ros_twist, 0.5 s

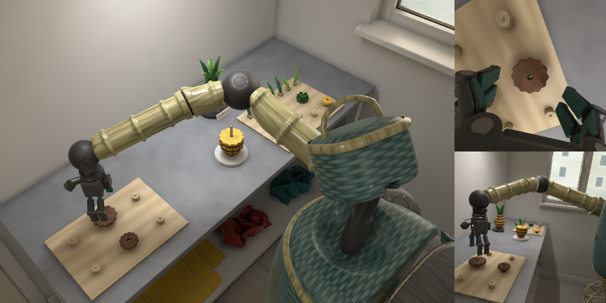R 749 263 876, -2 1 -100, 78 -62 -2, 103. Base. Camera -132 499 1997, 51 -45 -73, -66 -75 -1

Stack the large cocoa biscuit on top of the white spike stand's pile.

twist: {linear: {x: 0.001, y: 0.014, z: -0.011}, angular: {x: 0.00, y: 0.00, z: 0.00}}
gripper: {position: 0.103}
cmd_vel: {linear: {x: 0.000, y: 0.000}, angular: {z: 0.000}}
